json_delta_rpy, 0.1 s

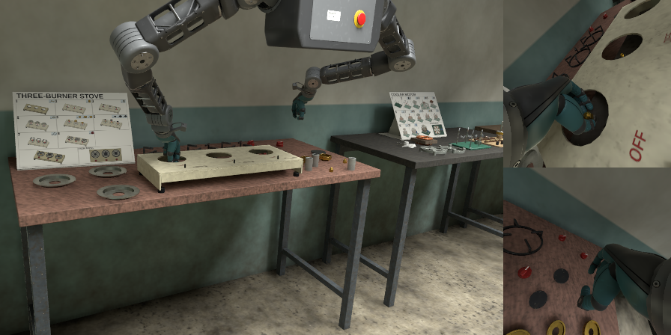R 479 -397 176, -1 1 -100, 93 -38 -1, 16, tips 17 25 106, 17 69 107, 6 43 75, -10 41 66. L 443 240 55, 0 0 -100, -74 68 0, 20, tips 15 -29 124, 23 -64 126, 6 -64 125, -10 -40 66. Base. Camera -932 943 490, 76 -59 -27, -60 -80 6

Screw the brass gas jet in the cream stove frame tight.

{"left": {"position": {"x": 0.8, "y": 0.3, "z": -0.6}, "rotation": {"roll": -0.2, "pitch": 0.0, "yaw": 6.2}, "grip": 0.21}}
